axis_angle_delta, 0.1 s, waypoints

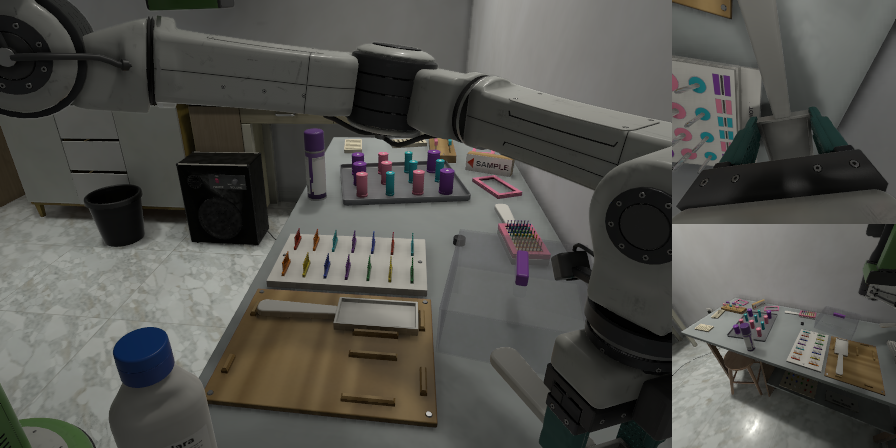R 862 -141 967, 0 0 -100, 91 41 0, 68. Base. Camera 699 -419 1314, -15 88 -45, 99 15 -3

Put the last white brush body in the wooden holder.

position: -4.2 2.8 1.1; rotation: 0.01 0.03 1.00 16.8; gripper: 6.2
base: 0.0 0.0 0.0
